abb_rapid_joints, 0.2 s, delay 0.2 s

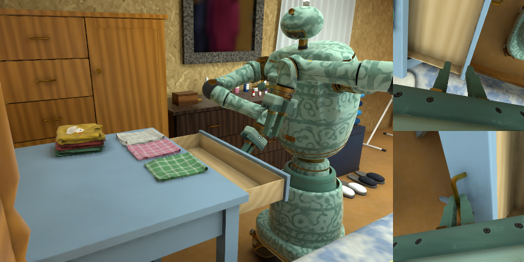R joints 93 6 -116 122 70 -121 77, 436 -3 743, 67 1 -74, 74 -1 67, 9. L joints 117 55 -93 126 117 -98 12, 484 199 915, 24 -9 -97, -97 0 -24, 29. Torso joints 192. Base. Camera 1156 862 1204, -48 -82 -30, -86 51 -1
T_ROB_R: MoveAbsJ [93.1,6.4,-116.3,122.0,70.1,-120.9,76.7], vmax, fine, tool0;
T_ROB_R: g_MoveTo 8.7;
T_ROB_L: MoveAbsJ [117.0,54.7,-93.4,126.4,117.4,-98.5,11.8], vmax, fine, tool0;
T_ROB_L: g_MoveTo 29.5;
Set_torso [192.0];
Set_base [0.0,0.0,0.0];

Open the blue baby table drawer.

T_ROB_R: MoveAbsJ [93.2,6.5,-116.3,122.1,70.4,-121.1,76.9], vmax, fine, tool0;
T_ROB_R: g_MoveTo 0.0;
T_ROB_L: MoveAbsJ [117.0,54.6,-93.4,126.4,117.5,-98.5,11.9], vmax, fine, tool0;
Set_base [-11.2,-0.2,0.0];
